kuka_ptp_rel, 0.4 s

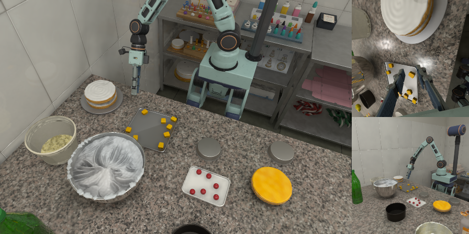R joints 77 25 16 120 43 35 -24, 356 -337 968, 50 11 -86, -82 -24 -51, 36. Torso joints 383. Base. Camera 1096 137 1784, -61 -22 -76, -37 93 3

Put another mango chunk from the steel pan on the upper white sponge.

PTP_REL {A1 -29.95, A2 -4.89, A3 -10.30, A4 2.71, A5 -23.56, A6 -3.54, A7 36.81}
